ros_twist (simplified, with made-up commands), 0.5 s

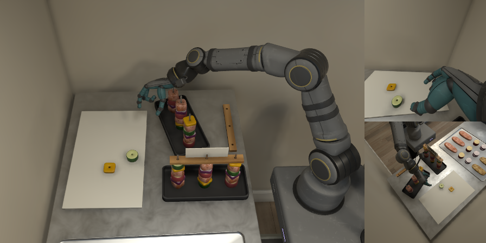R 558 -235 161, 30 50 -82, 87 -48 3, 34, tips 13 7 104, 13 71 105, 6 36 62. Base. Camera 492 614 1055, -3 -66 -75, -100 3 1

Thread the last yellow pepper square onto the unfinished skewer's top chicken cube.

twist: {linear: {x: 0.164, y: 0.130, z: -0.114}, angular: {x: -0.12, y: 0.08, z: 0.52}}
gripper: {position: 0.034}
thumb: {thumb_x: 0.000, thumb_y: 0.000, thumb_z: 0.000}
index: {index_x: 0.000, index_y: 0.000, index_z: 0.000}
middle: {middle_x: 0.000, middle_y: 0.000, middle_z: 0.000}
cmd_vel: {linear: {x: 0.000, y: 0.000}, angular: {z: 0.000}}
